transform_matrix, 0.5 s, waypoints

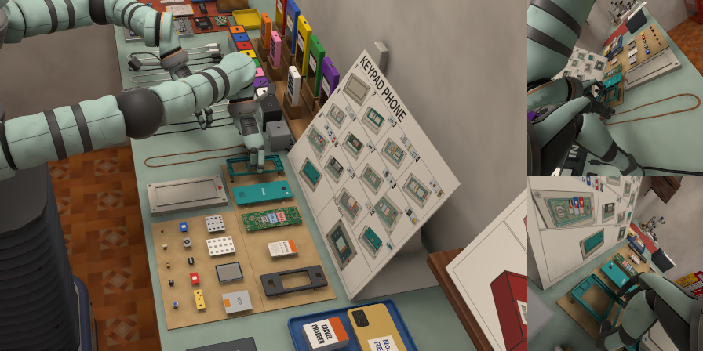R 666 -105 23, 4 0 -100, 0 -100 0, 29, tips 13 11 91, 13 69 92, 5 37 54. L 546 37 72, 0 0 -100, -57 82 0, 81, tips 13 10 103, 18 -89 104, 3 -90 105. Base. Camera 396 -1106 922, 21 71 -67, 97 -25 4
right matrix: 0.999 0.001 0.041 0.666 0.001 -1.000 0.001 -0.105 0.041 -0.001 -0.999 0.023; gripper: 0.029; thumb: 0.013 0.011 0.091; index: 0.013 0.069 0.092; middle: 0.005 0.037 0.054
left matrix: -0.823 -0.569 0.000 0.546 -0.569 0.823 -0.001 0.037 0.000 -0.001 -1.000 0.072; gripper: 0.081; thumb: 0.013 0.010 0.103; index: 0.018 -0.089 0.104; middle: 0.003 -0.090 0.105
base: 0.000 0.000 0.000

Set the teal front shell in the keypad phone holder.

right matrix: 0.999 0.005 0.042 0.598 0.005 -1.000 -0.007 -0.124 0.042 0.007 -0.999 0.048; gripper: 0.014; thumb: 0.014 0.019 0.090; index: 0.014 0.061 0.090; middle: 0.005 0.038 0.053
left matrix: -0.823 -0.569 0.001 0.546 -0.569 0.823 0.000 0.037 -0.001 -0.001 -1.000 0.072
